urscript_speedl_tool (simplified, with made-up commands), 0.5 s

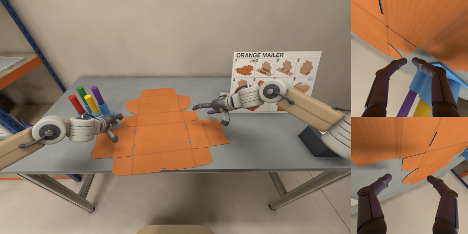R 131 456 497, -54 69 48, -84 -48 -25, 79, tips 0 -48 146, 0 48 147. L -274 483 456, 4 65 76, -76 51 -39, 10, tips 0 13 146, 0 -13 147. Base. Head 0 45. Camera 1299, 0 71 71, 100 0 0

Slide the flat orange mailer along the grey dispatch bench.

right: speedl(in_tool([0.033, -0.027, 0.039, 0.00, 0.01, -0.01]), a=5)
right: rq_move(96)
right: set_thumb([0.000, 0.000, 0.000])
right: set_index([0.000, 0.000, 0.000])
left: speedl(in_tool([0.023, 0.021, 0.024, 0.00, 0.00, -0.01]), a=5)
left: rq_move(235)
left: set_thumb([0.000, 0.000, 0.000])
left: set_index([0.000, 0.000, 0.000])
set_base([0.000, 0.000, 0.000])
set_head([0.00, 0.00])
